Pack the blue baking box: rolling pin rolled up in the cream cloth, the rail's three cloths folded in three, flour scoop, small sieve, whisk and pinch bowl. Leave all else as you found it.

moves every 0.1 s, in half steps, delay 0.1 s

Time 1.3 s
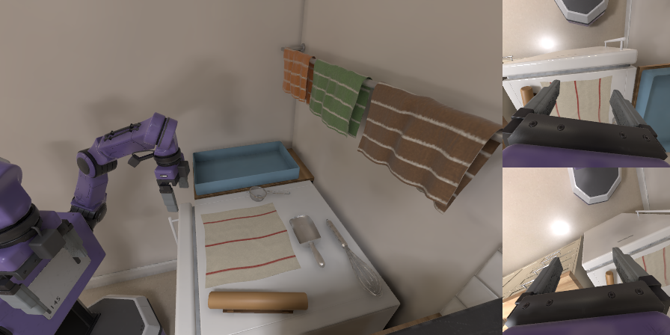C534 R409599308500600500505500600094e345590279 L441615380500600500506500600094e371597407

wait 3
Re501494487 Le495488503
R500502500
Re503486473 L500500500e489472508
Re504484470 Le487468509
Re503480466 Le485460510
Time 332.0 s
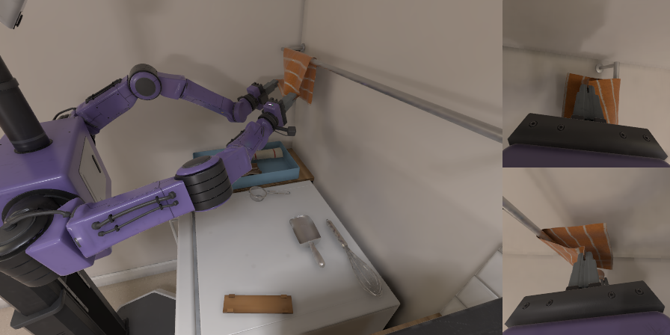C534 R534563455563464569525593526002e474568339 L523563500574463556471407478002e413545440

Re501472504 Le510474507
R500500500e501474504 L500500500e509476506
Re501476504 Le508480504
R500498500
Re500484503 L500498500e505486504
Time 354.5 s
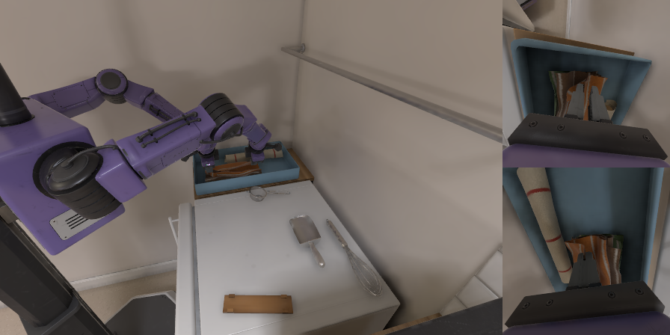C534 R497644472489587548519550415002e478551379 L448645461491590542480457588014e383550447

hold
R500500500
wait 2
L500502503
L499506508
L498510511
L498512514
hold
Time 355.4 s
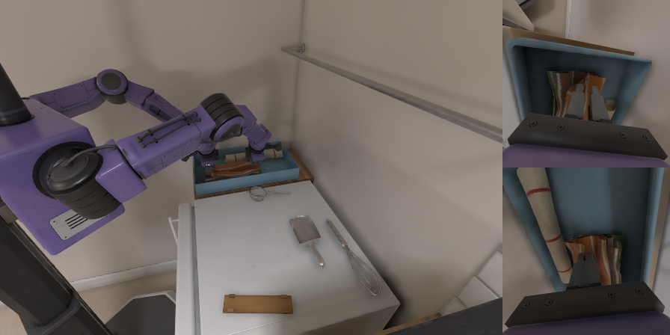C534 R497644472489587548519550415002e478551379 L448645462491590542480457588014e383550447

hold
hold
hold
L508500501
L515500504e506522501
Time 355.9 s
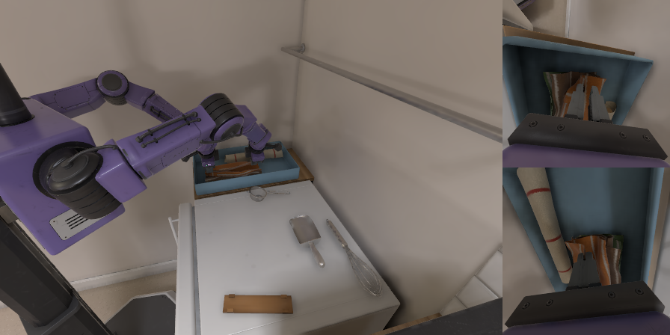C534 R497644472489587548519550415002e478551379 L448646463491590542480457588014e383551447

L521502505e506528501
L521502505e504530502
L508502501e502516503
L493504497e497504507
L482502496e493490510
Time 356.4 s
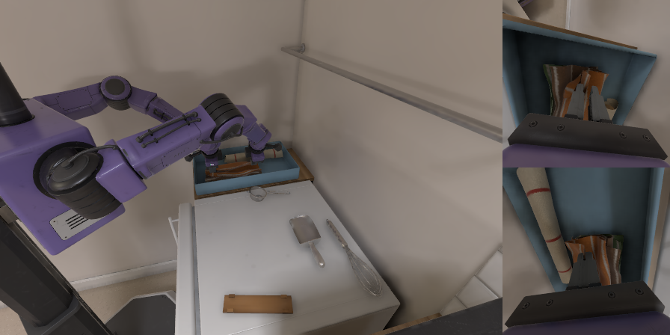C534 R497645472489587548519550415002e478551379 L451647464490590542480457588014e384555448

L477502495e491486511
L480500497e494490509
hold
hold
hold
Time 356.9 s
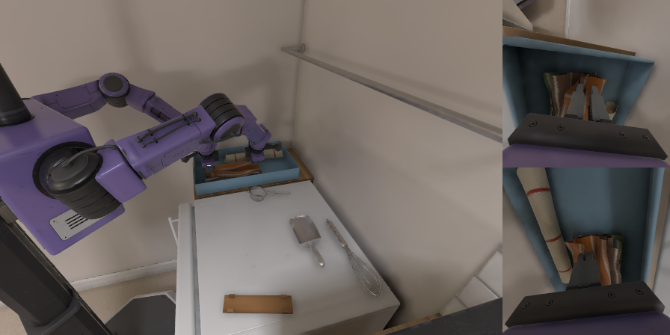C534 R497644472489587548519550415002e478551379 L448647463491590542480457588014e382554449

hold
L506502501
L513504501
L517506503
L516506501
L506506501
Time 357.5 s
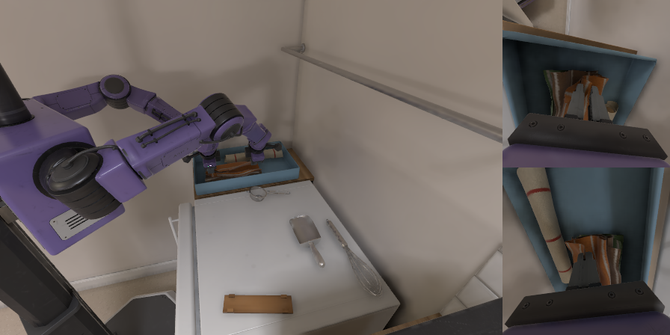C534 R497644472489587548519550415002e478551379 L449648463491590542480457588014e383555449

L496506498
L486504498
L483504497
hold
L493502497
